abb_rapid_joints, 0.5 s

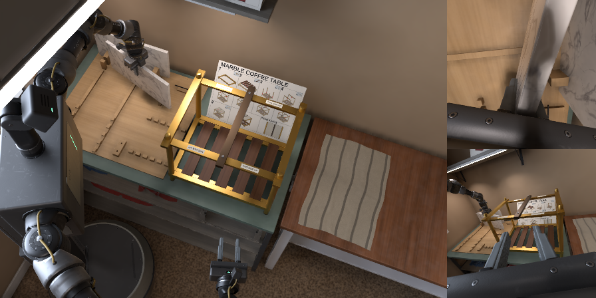R joints 92 62 -121 90 18 49 -97, 580 -279 482, 22 97 -14, 97 -23 -1, 40. L joints 71 74 -122 63 -41 16 39, 338 721 146, 0 0 -100, 76 65 0, 16. Torso joints 923. Base. Camera 414 -685 1849, 13 47 -87, 98 -17 5
T_ROB_R: MoveAbsJ [91.7,62.1,-120.6,90.0,18.1,48.6,-97.4], vmax, fine, tool0;
T_ROB_R: g_MoveTo 39.7;
T_ROB_L: MoveAbsJ [70.5,73.7,-121.7,62.5,-41.2,15.6,38.5], vmax, fine, tool0;
T_ROB_L: g_MoveTo 15.9;
Set_torso [923.1];
Set_base [0.0,0.0,0.0];

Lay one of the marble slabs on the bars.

T_ROB_R: MoveAbsJ [91.8,62.1,-120.6,90.2,17.9,48.4,-97.4], vmax, fine, tool0;
T_ROB_L: MoveAbsJ [69.7,76.8,-120.8,69.0,-37.5,9.2,40.1], vmax, fine, tool0;
T_ROB_L: g_MoveTo 0.0;
